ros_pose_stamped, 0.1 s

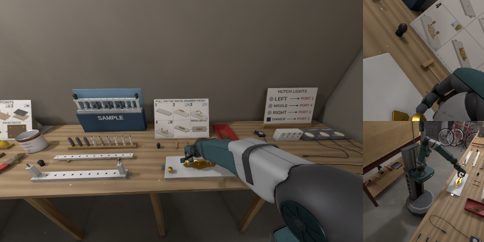R 496 244 904, 0 0 -100, 89 46 0, 17, tips 13 24 125, 18 68 125, 7 43 71. Base. Head 12 31. Camera 28 191 1451, 84 17 -52, 20 -98 0
pose: {position: {x: 0.4960, y: 0.2444, z: 0.9040}, orientation: {x: 0.519, y: 0.855, z: 0.002, w: 0.001}}
gripper: {position: 0.0166}
thumb: {thumb_x: 0.0125, thumb_y: 0.0240, thumb_z: 0.1246}
index: {index_x: 0.0181, index_y: 0.0679, index_z: 0.1253}
middle: {middle_x: 0.0068, middle_y: 0.0434, middle_z: 0.0712}
base: {forward: 0.0000, left: 0.0000, turn_left: 0.000}
head: {pan: 0.201, tilt: 0.543}

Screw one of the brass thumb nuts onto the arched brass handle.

pose: {position: {x: 0.4963, y: 0.2444, z: 0.9042}, orientation: {x: 0.519, y: 0.855, z: 0.001, w: 0.001}}
gripper: {position: 0.0086}
thumb: {thumb_x: -0.0018, thumb_y: 0.0306, thumb_z: 0.1241}
index: {index_x: 0.0313, index_y: 0.0613, index_z: 0.1248}
middle: {middle_x: 0.0068, middle_y: 0.0434, middle_z: 0.0713}
base: {forward: 0.0001, left: 0.0000, turn_left: 0.000}
head: {pan: 0.201, tilt: 0.545}
